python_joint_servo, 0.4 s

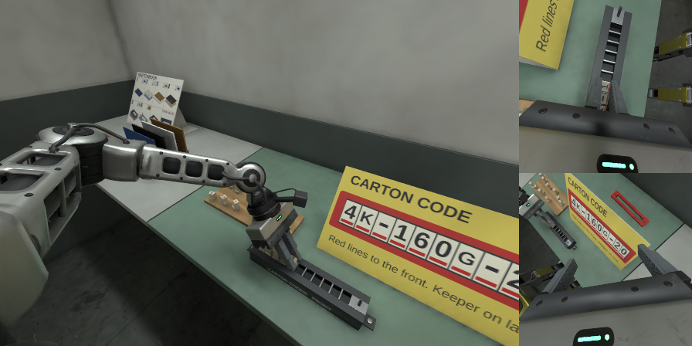R joints 73 73 -41 106 -75 86 -15, 447 -292 314, 40 47 -79, 77 -64 0, 110. L joints 82 52 -101 104 -69 52 -59, 409 118 53, -8 -57 -82, -99 13 0, 14. Torso joints 402. Base. Head 29 34. Camera 118 42 475, 73 40 -55, 48 -88 0
right.servo_j([1.275, 1.271, -0.716, 1.851, -1.301, 1.502, -0.261])
right.gripper.move(0.110)
left.servo_j([1.432, 0.914, -1.766, 1.814, -1.196, 0.908, -1.022])
left.gripper.move(0.014)
torso.move(0.402)
base.move(0.000, 0.000, 0.000)
head.move(0.499, 0.588)

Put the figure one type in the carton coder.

left.servo_j([1.429, 0.913, -1.767, 1.812, -1.198, 0.906, -1.023])
left.gripper.move(0.027)
